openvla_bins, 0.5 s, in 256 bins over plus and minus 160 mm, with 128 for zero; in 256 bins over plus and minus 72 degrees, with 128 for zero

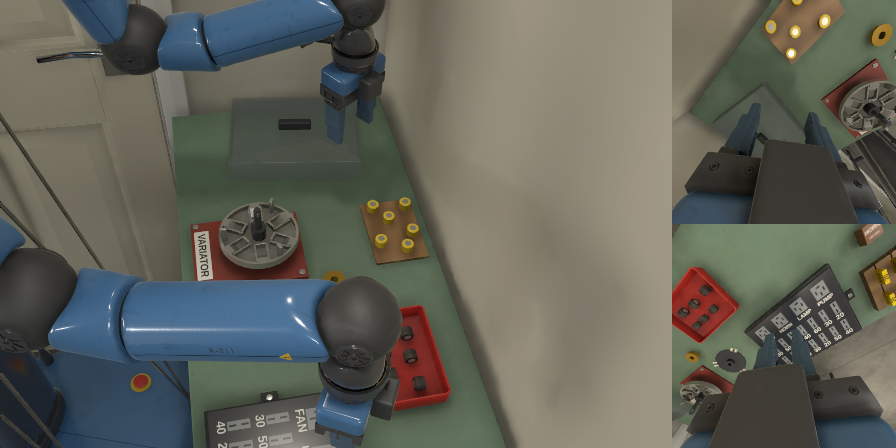R 13 228 773, -3 64 77, -29 73 -62, 22. L 23 -162 1112, -3 64 77, -69 54 -48, 60. Base. Camera 908, 3 -64 -76

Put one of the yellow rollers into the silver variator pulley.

127 137 139 128 128 128 59 128 137 139 128 128 128 163 128 128 128
